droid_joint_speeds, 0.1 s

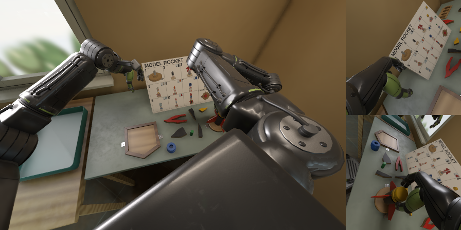R joints 85 17 115 109 -71 -105 -170, 251 -477 137, 0 0 -100, 76 65 0, 53, tips 15 13 124, 24 81 125, 6 81 126, -10 40 66, -22 39 59. L joints 79 1 -75 71 65 -65 18, 536 -150 273, -1 0 -100, -62 78 0, 62, tips 15 -8 125, 24 -85 126, 7 -85 126, -10 -40 66, -22 -39 60. Torso joints 479. Base. Camera 83 -42 675, 46 -31 -83, -56 -83 0

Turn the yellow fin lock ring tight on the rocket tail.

[0.01, 0.00, -0.02, 0.02, -0.02, -0.02, -0.01, 0.54, 0.001, 0.024, 0.000, 0.000, -0.025, 0.000, 0.000, -0.025, 0.000, 0.000, 0.000, 0.000, 0.000, 0.000, 0.000, 0.00, 0.00, 0.00, 0.00, 0.00, 0.00, 0.00, 0.35, 0.000, 0.000, 0.000, 0.000, 0.000, 0.000, 0.000, 0.000, 0.000, 0.000, 0.000, 0.000, 0.000, 0.000, 0.000, 0.000, 0.000, 0.000, 0.00]
